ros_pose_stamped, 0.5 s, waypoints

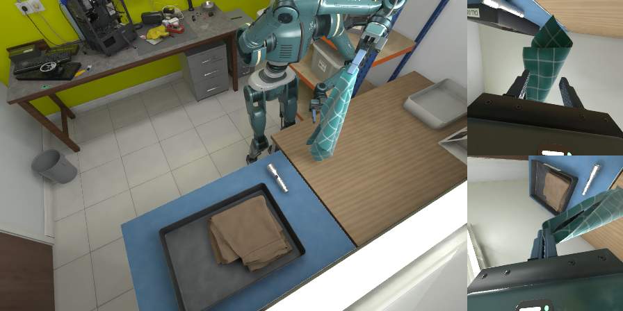R 523 -107 570, 34 -69 -64, -35 53 -77, 2. L 423 -3 180, 82 -57 -10, 57 82 1, 60. Base. Camera 908 -689 1021, -50 21 -84, 44 90 -4
right_pose: {position: {x: 0.5226, y: -0.1070, z: 0.5697}, orientation: {x: -0.241, y: 0.872, z: -0.419, w: 0.081}}
right_gripper: {position: 0.0019}
left_pose: {position: {x: 0.4225, y: -0.0030, z: 0.1799}, orientation: {x: 0.226, y: 0.705, z: -0.197, w: 0.643}}
left_gripper: {position: 0.0596}
base: {forward: 0.0000, left: 0.0000, turn_left: 0.000}

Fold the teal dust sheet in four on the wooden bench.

right_pose: {position: {x: 0.5313, y: -0.1185, z: 0.5617}, orientation: {x: -0.158, y: 0.893, z: -0.416, w: 0.066}}
right_gripper: {position: 0.0003}
left_pose: {position: {x: 0.4017, y: -0.0497, z: 0.1720}, orientation: {x: 0.126, y: 0.709, z: -0.122, w: 0.683}}
base: {forward: 0.0000, left: 0.0001, turn_left: 0.000}
